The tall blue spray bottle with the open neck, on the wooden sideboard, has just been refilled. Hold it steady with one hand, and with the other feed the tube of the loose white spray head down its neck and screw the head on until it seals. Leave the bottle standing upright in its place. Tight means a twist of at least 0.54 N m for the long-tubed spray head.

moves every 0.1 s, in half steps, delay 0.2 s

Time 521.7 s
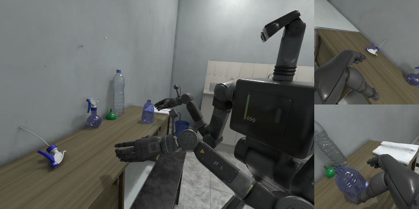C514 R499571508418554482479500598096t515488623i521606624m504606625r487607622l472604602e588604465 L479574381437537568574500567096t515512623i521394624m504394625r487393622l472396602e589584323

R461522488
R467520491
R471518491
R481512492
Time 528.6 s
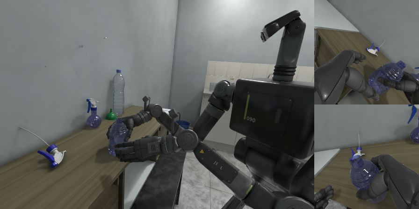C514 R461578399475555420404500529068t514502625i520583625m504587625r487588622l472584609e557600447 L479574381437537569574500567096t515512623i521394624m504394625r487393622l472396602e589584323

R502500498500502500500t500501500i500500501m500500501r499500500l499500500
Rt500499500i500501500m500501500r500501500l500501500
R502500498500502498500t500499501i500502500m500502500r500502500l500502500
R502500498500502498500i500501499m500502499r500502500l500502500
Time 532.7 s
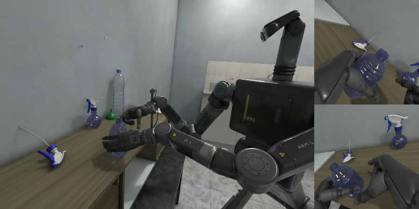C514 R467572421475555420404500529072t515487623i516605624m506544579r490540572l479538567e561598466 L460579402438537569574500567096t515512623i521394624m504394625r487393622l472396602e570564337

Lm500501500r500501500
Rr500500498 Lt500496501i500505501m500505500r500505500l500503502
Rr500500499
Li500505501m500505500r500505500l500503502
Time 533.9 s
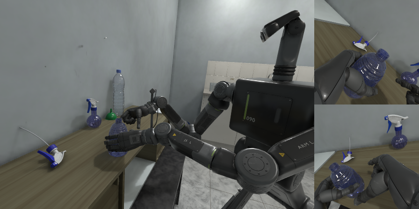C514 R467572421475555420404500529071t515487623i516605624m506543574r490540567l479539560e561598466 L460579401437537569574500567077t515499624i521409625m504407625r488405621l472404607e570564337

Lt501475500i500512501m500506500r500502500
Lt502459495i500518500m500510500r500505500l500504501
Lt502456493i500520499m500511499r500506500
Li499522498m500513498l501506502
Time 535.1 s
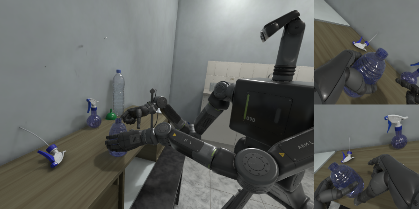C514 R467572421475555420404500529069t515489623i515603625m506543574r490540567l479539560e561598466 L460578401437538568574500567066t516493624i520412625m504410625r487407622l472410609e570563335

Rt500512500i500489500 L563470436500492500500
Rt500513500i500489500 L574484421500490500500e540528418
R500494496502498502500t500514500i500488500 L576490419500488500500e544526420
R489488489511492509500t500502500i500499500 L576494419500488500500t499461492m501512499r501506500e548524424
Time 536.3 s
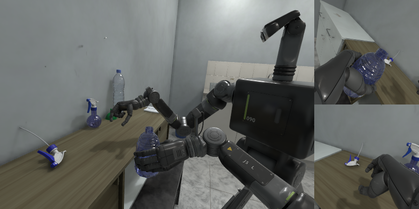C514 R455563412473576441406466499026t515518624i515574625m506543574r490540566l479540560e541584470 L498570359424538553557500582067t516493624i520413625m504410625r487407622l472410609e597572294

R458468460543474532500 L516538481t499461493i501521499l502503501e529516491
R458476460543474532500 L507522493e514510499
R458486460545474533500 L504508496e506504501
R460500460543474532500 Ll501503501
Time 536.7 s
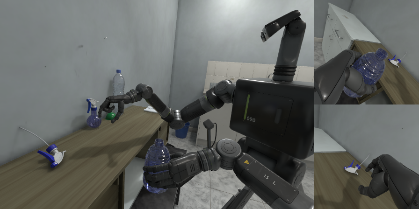C514 R445558404465585461418452470028t515517624i515576625m506543574r490540566l479539560e530574469 L503577353423538552556500583067t515493624i521413625m504410625r487407622l472409609e604575291

R460512458543474532500
R460524458543474532500 L504496500
R460528458541474532500
R460532458543474532500
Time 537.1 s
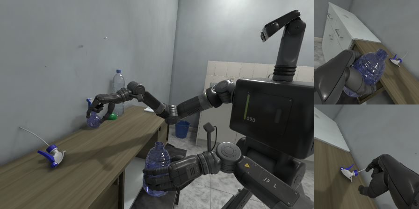C514 R435559397452585480437450441028t515517624i515576625m506543574r490540566l479539560e524567465 L503577353423538552556500583067t515493624i521413626m504410625r488406622l472409609e604575291

R460532458543474532500
R460532460543474532500
R462530462541474530500
R465526466537478528500
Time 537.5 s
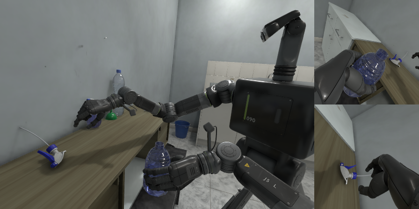C514 R425565390436577495460461417028t515517624i515576625m506543574r490540566l479539560e520563459 L503577353423538552556500583067t515493624i521413626m504410625r488406622l472409609e604575291

R471522469532482525500
R478518476526484521500
R484514482519488514500
R491506491511492507500
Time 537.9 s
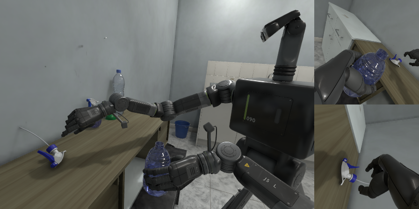C514 R417571384423564503478478405028t515517624i515576625m506543574r490540566l479539560e517559453 L503577353423538552556500583067t515493624i521413626m504410625r488406622l472409609e604575291

Lt501461492l501502501
R504496498500500502500
R504496498
hold
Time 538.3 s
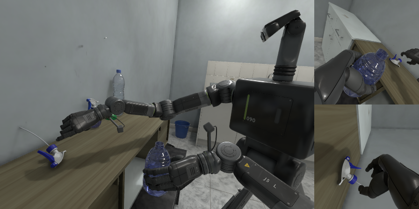C514 R415572382420560504484485402028t515517624i515576625m506543574r490540566l479539560e516558451 L503577353423538552556500583067t515493624i521413626m504410625r488406622l472409609e604575291

hold
R494508499
R480526498500498502500
R468540497500496504500
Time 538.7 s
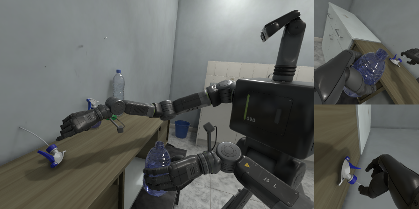C514 R415572382420560504484484403028t515517624i515576625m506543574r490540566l479539560e516558451 L503577353423538552556500583067t515493624i521413626m504410625r488407622l473409609e604575291

R464542496
R466534499500500504500
R474522499
R478516500
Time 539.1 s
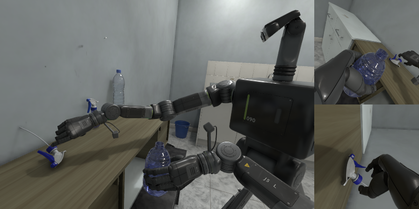C514 R408581382419558502486483402028t515517624i515576625m506543574r490540566l479539560e515557444 L503577353423538552556500583067t515493624i521413626m504410625r488407622l473409609e604575291

R478512500
R486510501
R496502500 Lt502461493i499521498
hold
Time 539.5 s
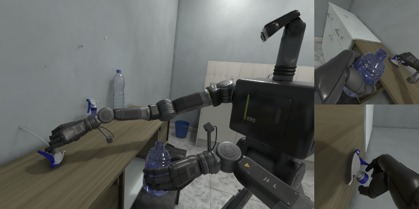C514 R402585382418558502485483403028t515517624i515576625m506543574r490540566l479539560e514553436 L503577353423538552556500583067t515493624i521413626m504410625r488407622l473409609e604575291

hold
hold
hold
hold
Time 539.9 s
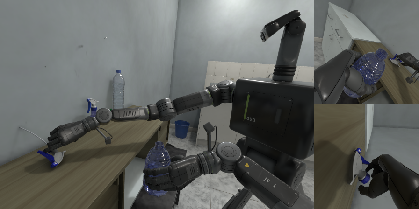C514 R402585382418558502485483403028t515517624i515576625m506543574r490540566l479539560e514553436 L503577353423538552556500583067t515493624i520413625m504410625r487407622l472409609e604575291

hold
R506494501
hold
Ll500501500
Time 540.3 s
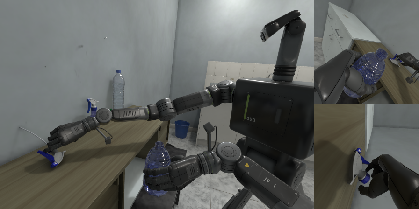C514 R402585382418558502485483403028t515517624i515576625m506543574r490540566l479539560e514553436 L503577353423538552556500583067t516493624i520413625m504410625r487407622l472409609e604575291

hold
hold
Rt500504500i500497500
Rt500505500i500495500
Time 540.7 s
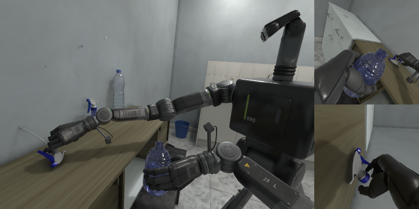C514 R402585382418558502485483403028t515517624i515576625m506543574r490540566l479539560e514554436 L503577353423538552556500583067t516493624i520413625m504410625r487407622l472410609e604575291

Rt500505500i500495500
Rt500504500i500495500
Rt500504500i500495500
Ri500495500
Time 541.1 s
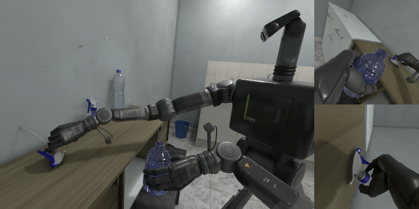C514 R402585382418558502485483403021t515521624i515572625m506543574r490540566l479539560e514554436 L503577353423538552556500583067t516493624i520413625m504410625r487407622l472410609e604575291

Rt500504500i500495500
Rt500499500i500498500 Lt499460492l501499500
Rt501507499i501491498m500500499r500500499l500501499
Rt501515496i502484495m500500497r500500497l501500497
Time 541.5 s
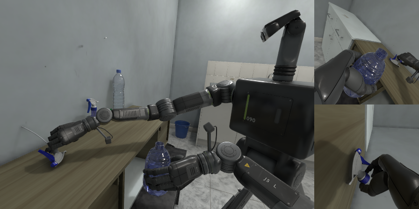C514 R402585382418558502485483403017t515524624i515569626m506543574r490540566l479539560e514554436 L503577353423538552556500583067t516493624i520413625m504410625r487407622l472410609e604575291

Rt502520494i503480493
Rm500500497r500500497l501501497
Rt502521494m500500497r500500497l501500497
Rm500500497
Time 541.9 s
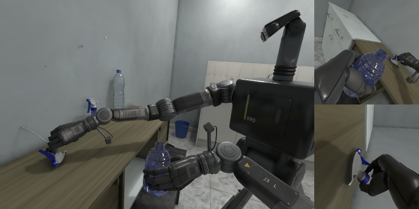C514 R402585382418558502485483403015t515525624i516566625m506543572r490540563l479539557e514554436 L503577353423538552556500583066t515493624i520413625m504410625r487407622l472409608e604575291

Rm500500497r500500497l500500498
hold
R512480497m500500497r500501497l500500498
R529456495
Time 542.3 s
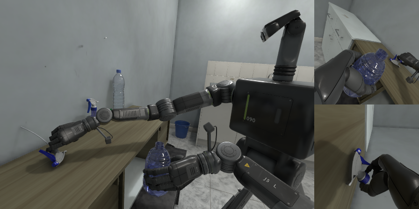C514 R402585382418558502485483403015t515525624i516566625m506543568r490540559l479540554e514554436 L503577353423538552556500583066t515493624i520413625m504410625r487407622l472409608e604575291

R543428494497500494500m500500497l500501498 Lt502461492
R551408493493500485500
R551392493490500475500m500501498r499501499
R549388495487502465500
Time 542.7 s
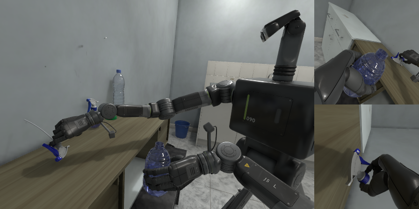C514 R409573381421561501485482403015t515525624i516566625m506544564r490541557l479540552e514554446 L503577353423538552556500583066t515493624i520413625m504410625r487407622l472409608e604575291

R547384497486502460500m500501499l500501499
R547382497486502458500m500501499r500501499
R547382497486500458500
R547384497486502458500
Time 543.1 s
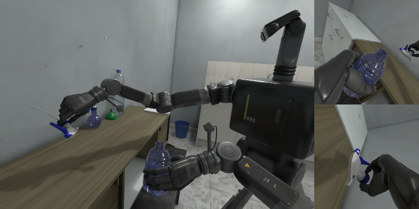C514 R419552380439579496478478405015t515525624i516566625m506545563r490542556l478541551e511543448 L503577353423538552556500583066t515493624i520413625m504410625r487407622l472409608e604575291

R547386497486502458500
R549388497484502458500
R555398493482502454500
R563416492483502450500
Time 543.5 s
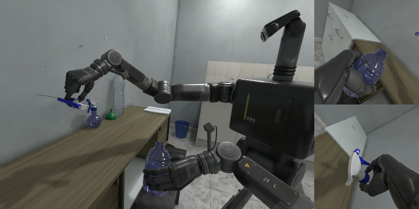C514 R429530379464592487470475408016t515525624i516566625m506545563r490542556l478541551e509528442 L503577353423538552556500583066t515493624i520413625m504410625r487407622l472409608e604575291

R570438487483502448500
R574460483483502448500e503476494
R578476482481502446500
R578484484481502446500
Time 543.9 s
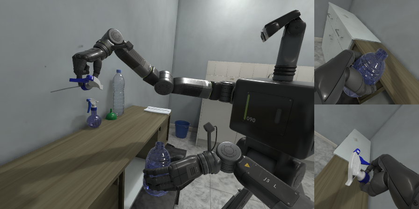C514 R443517376497597475460476411016t515525624i516566625m506545563r490542556l478541551e509518439 L503577353423538552556500583066t515493624i520413625m504410625r487407622l472409608e604575291

R578488482481502446500
R578488482481502446500
R578490480481502446500
R578490482481502446500
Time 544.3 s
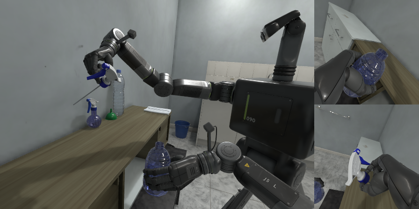C514 R460514372532587462451481415016t515525624i516566625m506545563r490542556l478541551e509524440 L503577353423538552556500583066t515493624i520413625m504410625r487407622l472409608e604575291

R580490480481502446500
R582492480481502446500
R591496477481502448500
R601500476483502450500 Lt503461493i501521498l499500500
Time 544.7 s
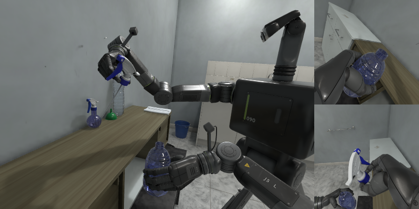C514 R476512367560564451444490418016t515525624i516566625m506545563r490542556l478541551e509536442 L503577353423538552556500583066t515493624i520413625m504410625r487407622l472409608e604575291

R601504476484502456500e521582514
R593506477487502467500
R578506480490500475500t504521494i502482495r500501500
R564506482494500481500
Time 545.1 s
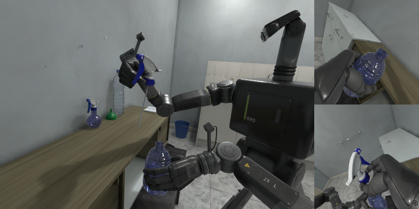C514 R496512362574538444440499420016t515525624i516566625m506545563r490542556l478541551e513553445 L503577353423538552556500583067t516493624i521413625m504410625r488407622l472409609e604575291

R543504488495500487500
hold
Rt501519495 Ll501500500
hold
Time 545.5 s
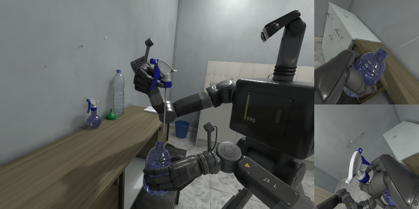C514 R505513360577528443440502420015t517526624i515567625m506545563r490543556l478541551e516560445 L503577353423538552556500583067t516493624i521413625m504410625r488407622l472409609e604575291

hold
hold
hold
R504498498t500519495i503480494
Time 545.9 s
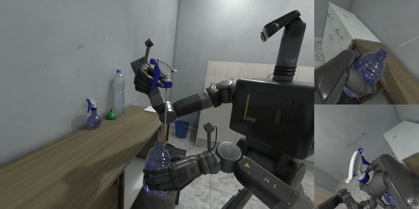C514 R505513360577528443440502420015t517526624i515567625m506545563r490543556l478541551e516559445 L503577353423538552556500583067t516493624i521413625m504410625r488407622l473408608e604575291

hold
R502500498
hold
Ll500499500
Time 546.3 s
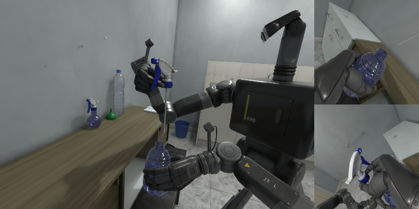C514 R505513360577528443440501420016t516525624i516567625m506545563r490543556l478541551e516559445 L503577353423538552556500583067t516493624i521413625m504410625r488407622l473408608e604575291

hold
R504502500
R502518498494498501500
R498540496490496501500
R499558492
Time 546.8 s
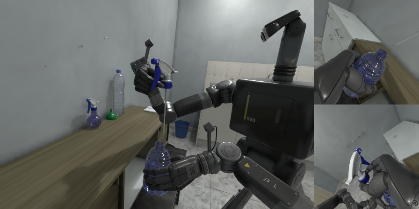C514 R505514360577528443440501420016t516525624i516567625m506545563r490543556l478541551e517561445 L503577353423538552556500583067t516493624i521413625m504410625r488407622l473408608e604575291

R499566488
R502572482
R502576480
R502574482
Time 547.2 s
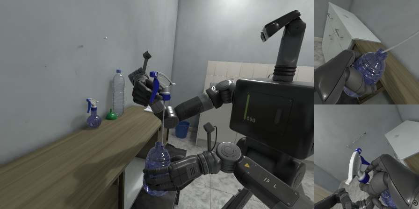C514 R504526358578526443442498419016t516525624i516567625m506545563r490543556l478541551e522570445 L503577353423538552556500583067t516493624i521413625m504410625r488407622l473408608e604575291

R502572484
R501564488
R503558490
R503546492
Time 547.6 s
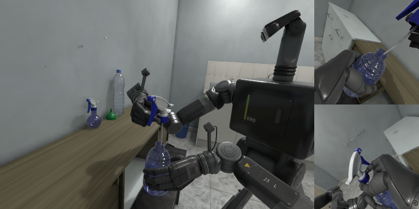C514 R504541354578526443442498419016t516525624i516567625m506545563r490543556l478541551e527577445 L503577353423538552556500583067t516493624i521413625m504410625r488407622l473408608e604575291

R503534494
R502516496 Lt503456490i499525497m500515498r500505500l500503501
hold
hold
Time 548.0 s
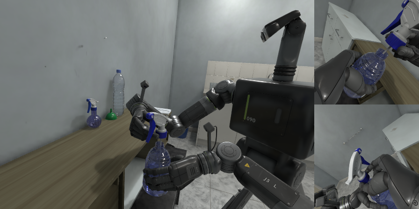C514 R504550353578526443442498419016t516525624i516567625m506545563r490543556l478541551e530580445 L503577353423538552556500583067t516493624i521413625m504410625r488407622l473408608e604575291

R502498500
Rt500520494
hold
R502502498502500500500
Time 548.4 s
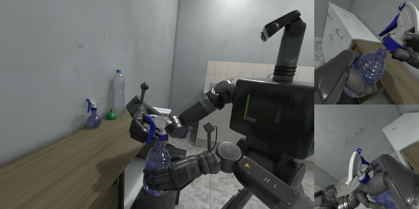C514 R504551352578526443442498419016t516525624i516567625m506545563r490543556l478541551e530580445 L503577353423538552556500583066t517493624i521413625m504410625r487407622l472410609e604575291

R502504496504500500500
R501506494506500503500
R500508496
R502510498
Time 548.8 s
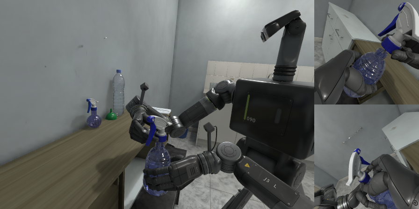C514 R504551352578527444442499419015t514526624i516567625m506545563r490543556l478541551e529579445 L503577353423538552556500583066t517493624i521413625m504410625r487407622l472410609e604575291

R504510500t503520494
R504508500
R502510500
R502510500
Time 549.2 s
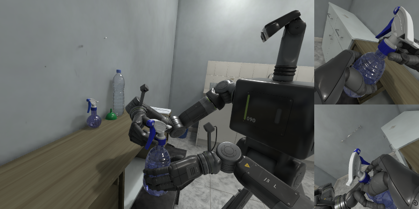C514 R504554352578529444442500419015t514526624i516567625m506545563r490543556l478541551e530580445 L503577353423538552556500583066t517493624i521413625m504410625r487407622l472410609e604575291

R502510500
R504508500
R504510500
R504508500
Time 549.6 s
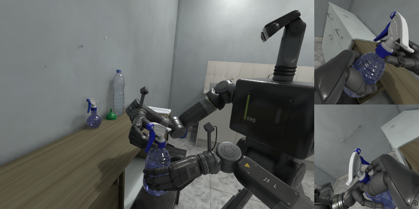C514 R504556352578529444442500419015t515526624i516567626m506545563r490543556l478541551e531581446 L503577353423538552556500583066t517493624i521413625m504410625r487407622l472410609e604575291

R502506500
R502494500 L502494500
hold
hold
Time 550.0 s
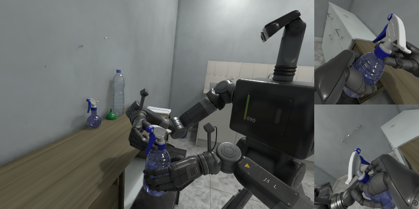C514 R504558352578528444442499419015t516526624i516567626m506545563r490543556l478541551e531581446 L503578353423538552556500583066t516493624i520413625m503410625r487407622l472410609e604575291

hold
hold
hold
Rt501511497i501489497
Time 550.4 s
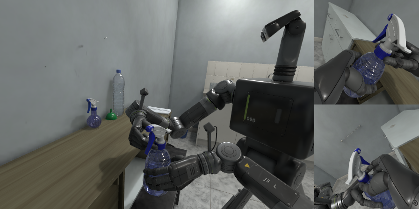C514 R504557352578529444442500419015t516526624i516567626m506545563r490543556l478541551e531581446 L503577353423538552556500583066t516493624i520413625m504410625r487407622l472410609e604575291

R502498498500502500500t500501500i500499500
Rt500499500i500501500
R504498500500502500500t500499500i500502500
R504498500500502500500t500499500i500502500
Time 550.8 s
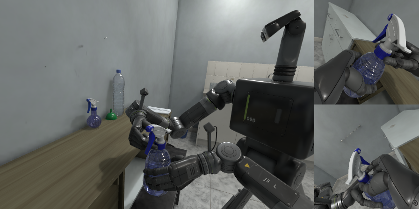C514 R504557352578529444441500419017t516525624i516568626m506545563r490543556l478541551e531581446 L503577353423538552556500583066t517493624i520413625m503410625r487407622l472410609e604575291

R502498502t500498500i500502500
R493494507t500494500i500506500m500499504r500499502l500499501
R485488513i500505500m500499506r500499504l501498505
R476484518500498500500t499497500l500499504
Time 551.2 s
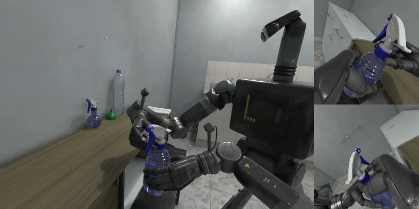C514 R504557352577529443441500420020t516523624i516571626m506545563r490543556l478541551e531581446 L503577353423538552556500583066t517493624i520413625m504410625r487407622l472410609e604575291

R474482520i499501500m500500506r500498506l500499503
R472484519500498500500m500500505r500499505l500500502
R476484518500498500500m500499505r500499505
R487490513r500500502l501500502
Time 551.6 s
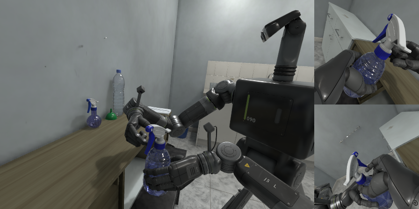C514 R498554355578528444441500419026t515519624i515575626m506544570r490541562l478540555e528578446 L503577353423538552556500583066t517493624i520413625m504410625r487407622l472410609e604575291

Rr500500502 Lt501456490m501515498r501506500
Rl500500502
Rl500500502
hold
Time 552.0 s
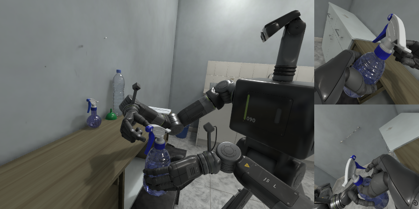C514 R496553358578528444442500419025t515519624i515575626m506543574r490540565l479540557e527577447 L503577353423538552556500583066t517493624i521413625m504410625r487407622l472410609e604575291

Rt500499500i500501500m500500501
Rt500492501i501509501m499501510
Rt500482501i502519501m498515535
Rt500474500i506525499m498537548
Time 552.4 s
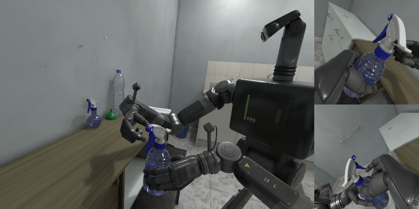C514 R496553358578528444442500419026t515518624i515576626m506543574r490541566l478540559e527577447 L503577353423538552556500583066t517493624i521413625m504410625r488407622l472410609e604575291

Rt500476498i507521498m499558540
Ri507512497m502545518
Rm502528502
Rm502512499
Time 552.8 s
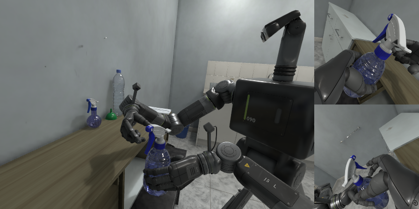C514 R496553358578528444442500419089t515491624i521603625m504587626r490541566l478540559e527577447 L503577353423538552556500583066t517493624i521413625m504410625r488407622l472410609e604575291

Ri500503499
hold
hold
R498484500499488514500t500509501i500497500m500496499
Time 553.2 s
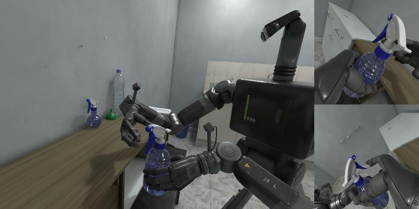C514 R496553358578528444442500419096t515488623i524602625m506606626r490541566l478540559e527577447 L503577353423538552556500583066t517493624i521413625m504410625r488407622l472410609e604575291

R494470501497476528500t500515501i500491500m500490499
R490454503498468540500t500516501i500490500m500488500
R490450503498462544500t500513500m500487500
R489444505497458548500t500513500i501492499m500487500
